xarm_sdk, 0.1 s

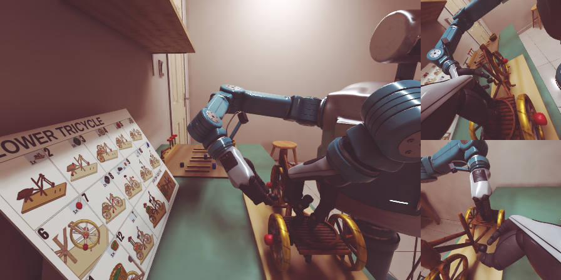R 543 -180 883, -55 42 -72, 73 66 -17, 11, tips 15 28 124, 15 65 126, 6 43 73. L 580 -82 891, 0 -1 -100, 29 96 -1, 0, tips 15 -37 124, 16 -57 125, 6 -44 74. Base. Camera 923 10 1121, -69 -67 -25, -69 72 -1
right.set_servo_cartesian([542.8, -180.2, 883.0, -166.5, -42.6, 123.0])
right.set_gripper_position(100)
right.move_thumb(15.2, 28.0, 124.2)
right.move_index(15.0, 65.5, 125.6)
right.move_middle(6.3, 43.1, 73.2)
left.set_servo_cartesian([580.2, -81.8, 891.1, -179.5, 0.4, 163.3])
left.set_gripper_position(0)
left.move_thumb(15.3, -36.8, 124.1)
left.move_index(15.9, -57.4, 125.2)
left.move_middle(6.2, -43.5, 74.3)
base.move(0.0, 0.0, 0.0)

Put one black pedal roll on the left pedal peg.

right.set_servo_cartesian([548.5, -186.7, 880.5, -166.4, -42.6, 122.9])
right.set_gripper_position(99)
right.move_thumb(14.6, 28.0, 124.2)
right.move_index(14.8, 65.3, 125.6)
right.move_middle(6.6, 43.9, 74.0)
left.set_servo_cartesian([581.2, -80.4, 874.9, -180.0, 0.0, 163.1])
left.set_gripper_position(63)
left.move_thumb(12.9, -31.4, 125.4)
left.move_index(14.9, -64.5, 126.9)
left.move_middle(6.2, -43.6, 73.6)
